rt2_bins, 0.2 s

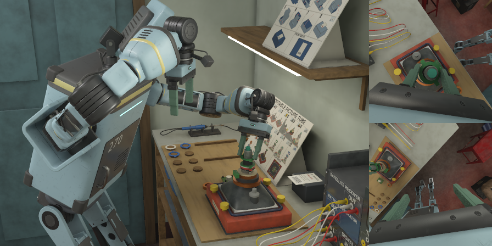R 403 -182 526, 0 0 -100, 0 -100 0, 110. L 517 179 236, -13 -49 -86, -97 23 1, 51. Base. Camera 844 -1352 926, -33 88 -34, 94 34 -2

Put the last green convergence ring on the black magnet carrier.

0 128 128 128 128 128 128 0 128 128 125 128 128 128 160 128 128 128
